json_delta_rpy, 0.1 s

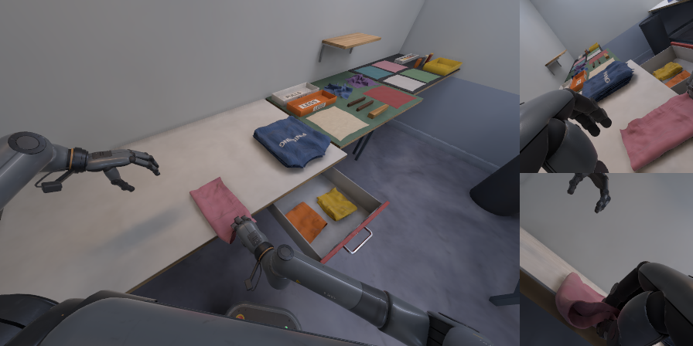R 390 136 811, 49 50 -72, 50 52 70, 0, tips 17 44 121, 24 56 124, 6 55 124, -13 51 121. L 420 426 1010, 11 -24 -96, -72 65 -24, 70, tips 17 -4 124, 27 -90 125, 6 -90 125, -16 -90 121. Base. Head 9 49. Camera 127 12 1437, 65 10 -75, 15 -99 0

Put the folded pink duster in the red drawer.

{"right": {"thumb": {"thumb_x": -0.1, "thumb_y": 1.1, "thumb_z": -0.6}}}
